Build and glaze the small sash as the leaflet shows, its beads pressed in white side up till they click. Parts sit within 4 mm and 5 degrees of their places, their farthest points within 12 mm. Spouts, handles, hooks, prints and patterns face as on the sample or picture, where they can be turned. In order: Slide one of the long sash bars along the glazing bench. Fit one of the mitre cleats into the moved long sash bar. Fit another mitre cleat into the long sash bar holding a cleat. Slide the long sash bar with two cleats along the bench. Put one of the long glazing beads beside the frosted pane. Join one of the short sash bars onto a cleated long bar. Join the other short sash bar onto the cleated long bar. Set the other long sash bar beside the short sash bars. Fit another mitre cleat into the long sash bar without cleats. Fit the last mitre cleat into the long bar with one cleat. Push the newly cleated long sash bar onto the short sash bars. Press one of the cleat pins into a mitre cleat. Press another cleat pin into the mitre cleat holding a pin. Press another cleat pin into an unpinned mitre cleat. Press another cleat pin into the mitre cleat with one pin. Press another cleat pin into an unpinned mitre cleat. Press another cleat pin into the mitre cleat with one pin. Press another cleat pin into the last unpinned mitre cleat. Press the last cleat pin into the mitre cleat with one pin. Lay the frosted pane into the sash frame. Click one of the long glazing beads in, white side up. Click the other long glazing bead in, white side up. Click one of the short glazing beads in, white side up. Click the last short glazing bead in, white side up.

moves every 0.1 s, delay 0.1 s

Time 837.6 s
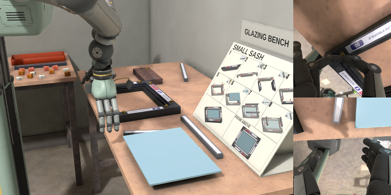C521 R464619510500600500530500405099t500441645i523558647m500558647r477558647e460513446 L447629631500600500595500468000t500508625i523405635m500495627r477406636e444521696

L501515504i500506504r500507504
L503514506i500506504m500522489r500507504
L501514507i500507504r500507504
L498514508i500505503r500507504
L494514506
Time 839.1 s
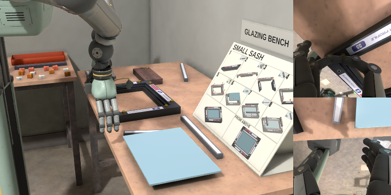C521 R465619510500600500530500405099t500441645i523558647m500558647r477558647e460514446 L447630631501600500595500468000t500507626i523421644m500496627r477421645e443522697

L499487499t500512503i500485491m500486502r500487491
L497488499t500509502i500491493m500489502r500490493
L498491500i500494495
Lt500502500r500495496
L500499500r500497497
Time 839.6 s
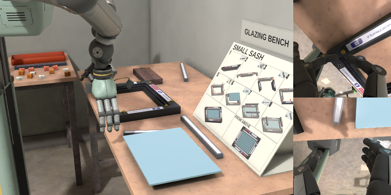C521 R465619510500600500530500405099t500441645i523558647m500558647r477558647e460513446 L447625632500600500595500468019t500519629i523401631m500483630r477401632e444519697

hold
Lr500498499
L499499500
L498495500
L498491500
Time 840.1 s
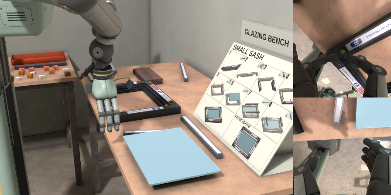C521 R465619510500600500530500405099t500441645i523558647m500558647r477558647e460513446 L447624632500600500595500468020t500520629i523398629m500482630r477397628e444518697

L499491500
L501493501
L505495507500499500500
L510498516500498500500
L518499527500496500500
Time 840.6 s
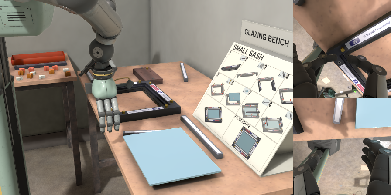C521 R465619510500600500530500405099t500441645i523558647m500558647r477558647e460513446 L448621633500600500595500469020t500520629i523398629m500482630r477397629e442516698

L525499537500495500500
L527499541500495500500
L528499541500495499500e477492513
L529498541500495499500e483491509
L528498541500495500500
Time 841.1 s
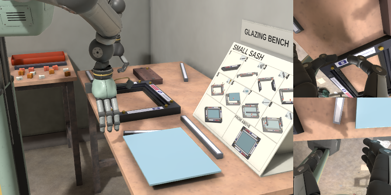C521 R465619511500600500530500405099t500441645i523558647m500558647r477558647e460513446 L463620655500600500598500478020t500520629i523398629m500482630r477397629e427511708

L528498540500495500500
L529498541500495500500
L528498541500494500500
L528498541500494499500
L528498541501495499500
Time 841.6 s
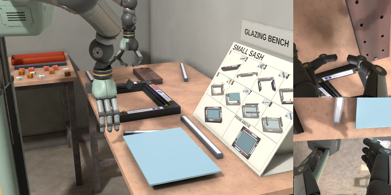C521 R465619510500600500530500405099t500441645i523558647m500558647r477558647e460513446 L478620675499600500599501487020t500520629i523398629m500482630r477397629e424510709

L529499541501495499500
L528499539500495500500
L526500538500495500500e520499491
L522506532501496499500
L516512522501497499500
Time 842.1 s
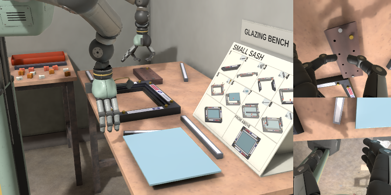C521 R465619511500600500530500405099t500441645i523558647m500558647r477558647e460513446 L494620698499600499600501496020t500520629i523398629m500482630r477397629e430510706

L508514512
L502512504
L499506501
hold
L499499499
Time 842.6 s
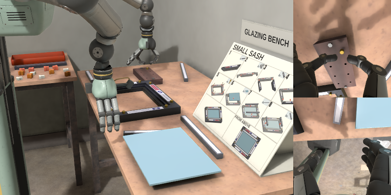C521 R465619511500600500530500405099t500441645i523558647m500558647r477558647e460513446 L499626704500600500600500499020t500520629i523398629m500482630r477397629e436513703

hold
hold
hold
L499498499
hold
hold
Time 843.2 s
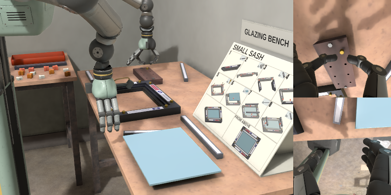C521 R465619511500600500530500405099t500441645i523558647m500558647r477558647e460513446 L499626704500600500600500499020t500520629i523398629m500482630r477397629e435513703

L499499499
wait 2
L498504499
L497510499501500500500
L498512499
L498511499t500498500m500501500
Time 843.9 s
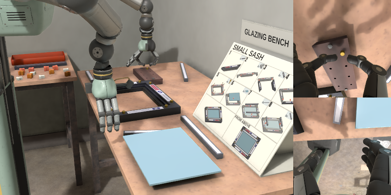C521 R465619511500600500530500405099t500441645i523558647m500558647r477558647e460513446 L498629704500600501600500499020t500520629i523398629m500482630r477397629e436514703

L498506499t500495500m500505500
L499502499t500495500
Lt500496500m500505500
Lt500497500m500505500
Lt500497500m500505500
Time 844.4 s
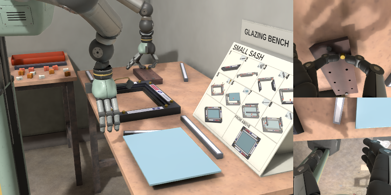C521 R465619511500600500530500405099t500441645i523558647m500558647r477558647e460513446 L498632704500600501600500499010t500515629i523398629m500487630r477397629e437516702

L499499500t500496500m500505500
Lt500500499m500502499
Lt500498498i500502502m500505497r500502502
L499498500i500504503r500504503
L499495499t500496498i500505504m500505497r500504504
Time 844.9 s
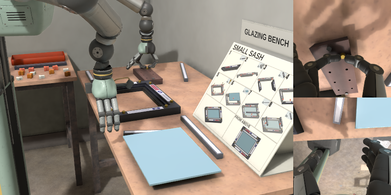C521 R465619510500600500530500405099t500441645i523558647m500558647r477558647e460513446 L498632704500600501600500499006t500514629i523399630m500490630r477398630e437516702

L499491499i500505504m500505497r500504503
L499487499i500504503m500506497r500506504
L499484499t500495498i500505504m500507497r500506504
L499483499t500495497i500505504m500508496r500507505
L499486499t500494496i500505504m500509495r500506504
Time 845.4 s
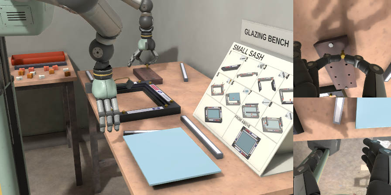C521 R465619511500600500530500405099t500441645i523558647m500558647r477558647e460513446 L498626704500600501600500499006t500514629i523406636m500490630r477407636e435514703

R500500498 L498490498t500493496i500507504m500510494r500506504
R506500490502502500500 L492495493500501500500i500507504m500511494r500507504
R514500480503504501500 L485498486500502500500i500507504r500507504
R522499467505506501500 L474498475500503500500t500492495i500506503m500512493r500506503
R529500457507507502500 L465498467500504500500i500506503r500505503
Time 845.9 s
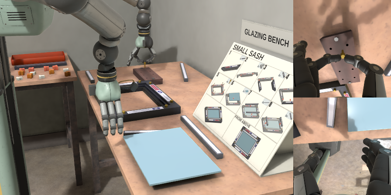C521 R469619505499600503526503404099t500441645i523558647m500558647r477558647e455513441 L494623700500600501600500497006t500514629i523415642m500490631r477416642e431512705

R532500452508508502500 L461498463500504500500e480496509
R532500454507508501500 L462498463500504501500i500504502r500503502e482497507
R529500461506508500500e483499492 L463499464499504501500e485501506
R524500467505507501500 L462500464499505501500e485504505
R516499478503504500500 L463499465499505500500e488501504
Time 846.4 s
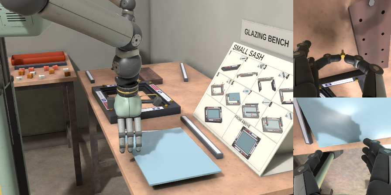C521 R486619481498598517511517402099t500441645i523558647m500558647r477558647e436512431 L473622680500600501599500489006t500514629i523421645m500490631r477421645e419511710

R508500486502502500500 L460500465500504500500
R503499494 L462499465500504500500
L463499466499504500500
L469499471499504500500
L475500477500503501500
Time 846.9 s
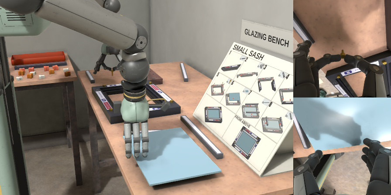C521 R489619476498598520509520402099t500441645i523558647m500558647r477558647e435511430 L453622661500600500598500481006t500514629i523422645m500490631r477421645e414513712

L483500484500502501500
L490499490
L494499496
R498499500
hold
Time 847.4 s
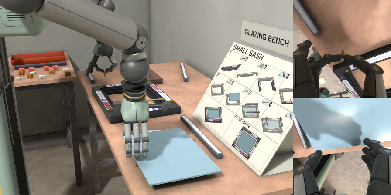C521 R489619476498598520509520402099t500441645i523558647m500558647r477558647e435511430 L447622654500600500598500479006t500514629i523422645m500490631r477421645e416514711

hold
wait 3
R499499501 L499500501
hold
hold
L499500500
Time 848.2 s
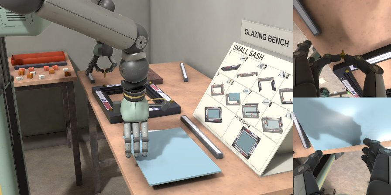C521 R489619476498598520509520402099t500441645i523558647m500558647r477558647e435511430 L447622654500600500598500479006t500514629i523422645m500490631r477421645e416514711

hold
B500497502
B501487508
B503472516
B505459524
B506449529
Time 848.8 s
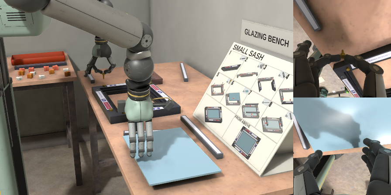C521 R493618474498598519512519403099t500441645i523558647m500558647r477558647e439511426 L445622650500600499598500482006t500514629i523422645m500490631r477421645e413514707

B507443533
B507441534
B507442534
B506447531
B505457526
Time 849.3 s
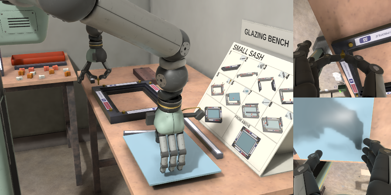C521 R512619456495598520524520405099t500441645i523558647m500558647r477558647e464511404 L442622626500600500600500495006t500514629i523422645m500490631r477421645e403514680

R499499501 B503469519
B502480512
hold
hold
hold
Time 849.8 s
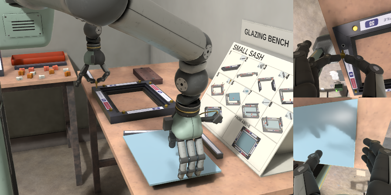C521 R520620451494598519529520406099t500441645i523558647m500558647r477558647e477511395 L441622617500600500600500499006t500514629i523422645m500490631r477421645e399514666

hold
hold
hold
L500499499
hold
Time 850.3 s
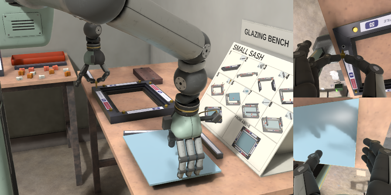C521 R520619451494598519529520406099t500441645i523558647m500558647r477558647e476511395 L441622617500600500600500499006t500514629i523422645m500490631r477421645e399514666

hold
hold
L499501501
L500503502
L499504503
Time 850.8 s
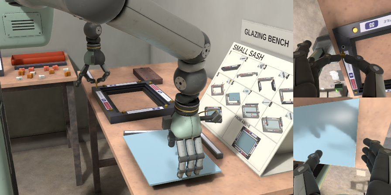C521 R520619451494598519529520406099t500441645i523558647m500558647r477558647e477511395 L441622617500600500600500499006t500514629i523422645m500490631r477421645e400514666

L499504503
L499504504
L500504503500500499500
L500504500
L499504498
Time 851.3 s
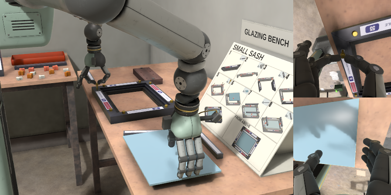C521 R520619452494598519529520406099t500441645i523558647m500558647r477558647e477511395 L442625619500600500600500499006t500514629i523422645m500490631r477421645e399515666

L499503499
L499503500
L499503500
L499503500
hold
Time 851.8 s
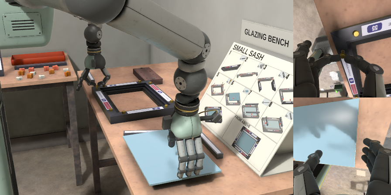C521 R520619451494598519529520406099t500441645i523558647m500558647r477558647e477511395 L441627618500600500600500499006t500514629i523422645m500490630r477421645e400516666

L499499500
hold
hold
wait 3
L500499500t500496498m500507497
Lt500500499m500501500
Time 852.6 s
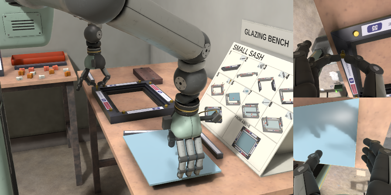C521 R520619451494598519529520406099t500441645i523558647m500558647r477558647e477511395 L441627618500600500600500499006t500514629i523422645m500490631r477421645e399516666

Lt500501500m500499500
hold
L499499500t500502500m500498500
Lt500503500i500492496m500496500r500492496
L499496501t500503500i500484491m500495500r500487492
L499493501t500497500i500477485m500503500r500478484
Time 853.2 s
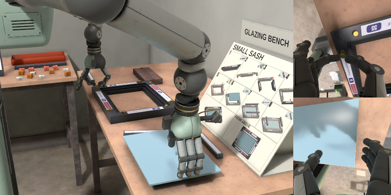C521 R520619451494598519529520406099t500441645i523558647m500558647r477558647e477511395 L442626619500600500600500499011t500516629i523418643m500488631r477417643e399516666

L499494501t500494500m500505500
hold
Lt500495500m500505500
Lt500496500m500505500r500498499
Lt500496500
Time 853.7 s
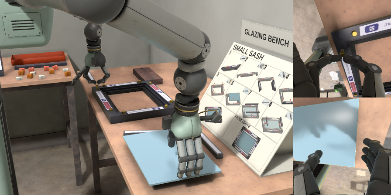C521 R520619451494598519529520406099t500441645i523558647m500558647r477558647e477511395 L442625619500600500600500499000t500510629i523398629m500493631r477397629e398515666

L499501500t500496500
L499502500t500497497i500501501m500507496r500502502
L499502500t500498498i500505504m500505497r500506505
L498505500r500506505
L498510500i500505504r500506505
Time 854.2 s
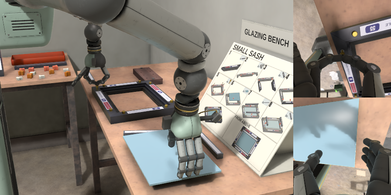C521 R520619451494598519529520406099t500441645i523558647m500558647r477558647e477511395 L442626619500600500600500499000t500509629i523400632m500495631r477400632e399515666

L499517500i500506504r500506505
L499523500t500493497m500512494
L498522501t500489494i500506504m500519489
L499518502500500501500t500487494i500507504m500522487r500503502
L501515503i500507504r500503502
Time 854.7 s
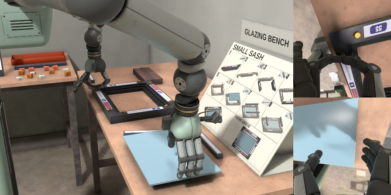C521 R520619451494598519529520406099t500441645i523558647m500558647r477558647e477511395 L442631618501600500600499499000t500507625i523408637m500495626r477407637e401518666

L502515505i500507504r500504502
L500515506i500505503m500523489r500504503
L496515507i500505503r500505503
L493515505i500505503r500505503
L491515502i500505503r500501501
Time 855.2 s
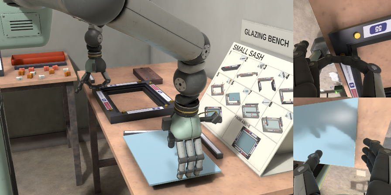C521 R520620451494598519529520406099t500441645i523558647m500558647r477558647e477511395 L442631619501600500600499499000t500507624i523418643m500494626r477413641e401518666

L492515499i500504502r500502501
L495515496
L498515496r500499499
L500515498r500501500
L499515501
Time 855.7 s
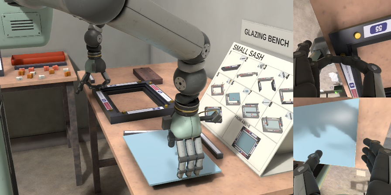C521 R520619451494598519529520406099t500441645i523558647m500558647r477558647e477511396 L442631618501600500600499499000t500507624i523422645m500494625r477415642e401518666

L497513503m500522490r500502501
L497503503t500494499i500494497m500515495r500496498
L498493503t500504503i500486492m500500502r500487492
L500489502t500512504i500482489m500488503r500487491
L499487500t500512503i500483489m500486502r500490492
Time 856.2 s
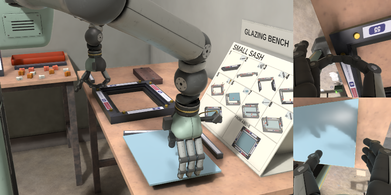C521 R520620451494598519529520406099t500441645i523558647m500558647r477558647e477512395 L442629619500600500600500499000t500509627i523414641m500495629r477409638e401518666

L498489499t500509502i500487490m500489502r500492493
L499491499r500493494
Lt500502500
Li500496496
Li500496496
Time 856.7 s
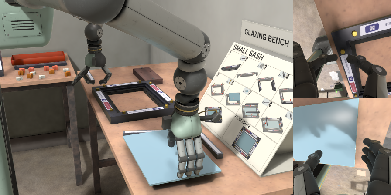C521 R520619451494598519529520406099t500441645i523558647m500558647r477558647e476511395 L442625619500600500600500499019t500519629i523401633m500482631r477398630e399516666

hold
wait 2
L498500500i500496496
hold
hold
Li500496496
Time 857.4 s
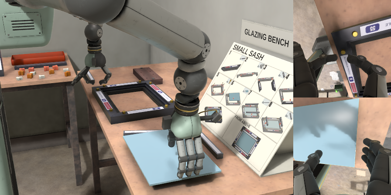C521 R520619451494598519529520406099t500441645i523558647m500558647r477558647e476511395 L442625619500600500600500499020t500520629i523402633m500482631r477398629e399516666

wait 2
L499502499t500496500m500503500
L499504500t500495500m500505500
L499505500t500495500m500505500e505499500
L499505500t500496500m500505500
L500504501t500497500m500505500
L500504501t500497500m500505500
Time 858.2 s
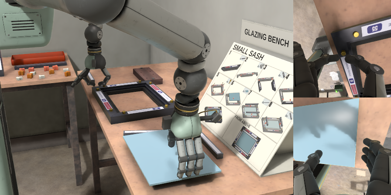C521 R520619451494598519529520406099t500441645i523558647m500558647r477558647e476512395 L442627619500600500600500499010t500515629i523402633m500487631r477398629e400516666

L499505500t500496500m500505500
L499505500t500496500m500505500
L498509500t500495499m500504500
L498514500t500495499m500503500
L496515501t500497501
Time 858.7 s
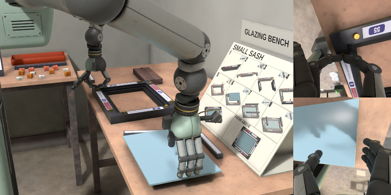C521 R520619451494598519529520406099t500441645i523558647m500558647r477558647e476511395 L442630619500600500600500499000t500510628i523402633m500495630r477398629e401517666

L495516501
L491517502t500499503
L488517504m500502503
L490516506t500500504
L493516508t500505504e499509499
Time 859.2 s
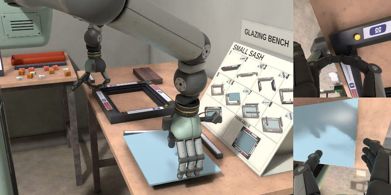C521 R520620451494598519529520406099t500441645i523558647m500558647r477558647e477511395 L442631619502600500600498499000t500509625i523402633m500494627r477398629e400517666

L497516508
L499515506
L499514501t500505506
L499512497t500506507i500496496m500490507
L499502496t500511508m500483508
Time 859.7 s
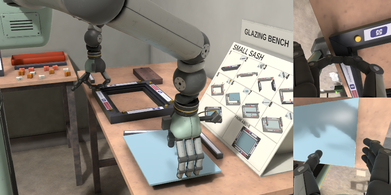C521 R520619451494598519529520406099t500441645i523558647m500558647r477558647e477511396 L441631620501600500600499499000t500510623i523402633m500495624r477398629e399519666

L499491497t500513509m500480509
L500487498t500515508m500481507
L499486499t500509504i500494494m500496501
L498489499t500501499m500503498
L498492499t500497498i500496496m500506498
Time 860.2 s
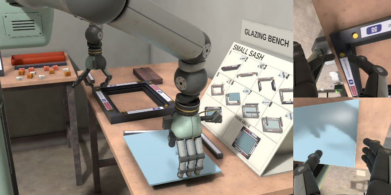C521 R520619452494598519529520406099t500441645i523558647m500558647r477558647e476512395 L442627619500600500600500499030t500523631i523402633m500476633r477398629e399518666

L499496500t500496498i500496496
hold
Li500496496
hold
L499499500
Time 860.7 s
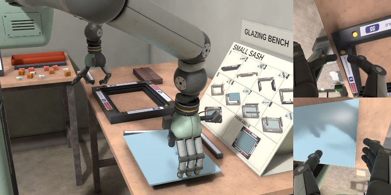C521 R520619452494598519529520406099t500441645i523558647m500558647r477558647e477511395 L442625619500600500600500499021t500520629i523402633m500482631r477398629e398517666

L499494500
L499490500i500496496
L499491500
L499493500
hold
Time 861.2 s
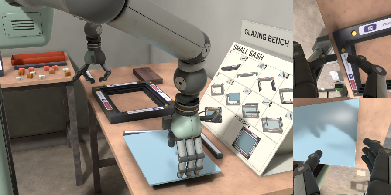C521 R520619451494598519529520406099t500441645i523558647m500558647r477558647e476511395 L442621619500600500600500499020t500520629i523402633m500482631r477398629e397516666

Li500496496
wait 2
Lt500502502i500497497m500498502r500501501
Lt500514512i500503502m500486511r500507506
Lt500532518i500513508m500466517r500518512
Lt500546515i500519511m500457514r500524515
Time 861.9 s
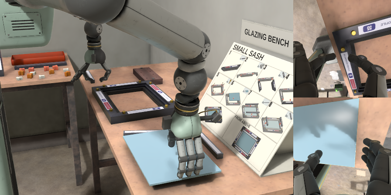C521 R520619451494598519529520406099t500441645i523558647m500558647r477558647e477511395 L442621619500600500600500499035t500526636i523407637m500474638r477402632e397516666

Lt500542505i500515507m500463505r500521511
Lr500513506
Lt500515497m500487498r500506503
Li500500499
Lt500503499m500496499
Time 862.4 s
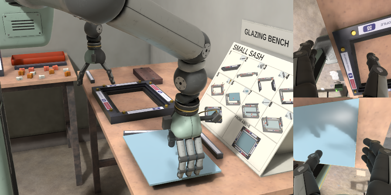C521 R520619451494598519529520406099t500441645i523558647m500558647r477558647e477511395 L442621619500600500600500499126t500574646i523425647m500428647r477425646e397516666

L502499495500501499500t500497499i500504500m500504499r500505500
L506499486500504499500t500493500i500507500m500508500r500508500
L513499475500508499500t500491500i500510500m500510500r500510500
L520499464500512498500t500490500i500510500m500510500r500510500e552504490
L524499456500514498500t500491500i500504500m500504500r500504500e563505484
